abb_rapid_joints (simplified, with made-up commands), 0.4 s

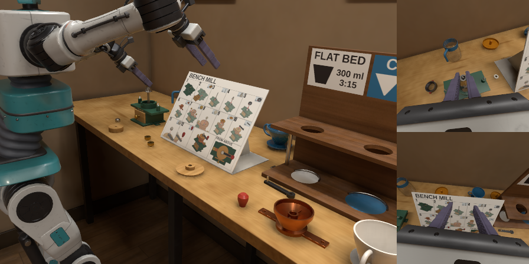R joints 126 58 -109 119 -109 71 68, 557 -261 333, 71 -4 -71, -6 -100 0, 64. L joints 52 43 -51 119 -145 83 49, 569 174 185, 70 -11 -71, -16 -99 -1, 18. Torso joints 377. Base. Camera -198 -1109 492, 61 72 -34, 77 -64 3
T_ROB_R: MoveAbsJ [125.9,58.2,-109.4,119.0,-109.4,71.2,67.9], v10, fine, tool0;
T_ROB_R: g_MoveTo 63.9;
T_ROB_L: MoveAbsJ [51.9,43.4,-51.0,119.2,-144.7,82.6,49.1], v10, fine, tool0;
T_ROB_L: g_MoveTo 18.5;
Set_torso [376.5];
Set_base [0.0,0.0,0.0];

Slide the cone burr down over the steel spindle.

T_ROB_L: MoveAbsJ [50.7,43.6,-51.5,119.0,-145.9,81.4,49.4], v30, fine, tool0;
T_ROB_L: g_MoveTo 0.4;
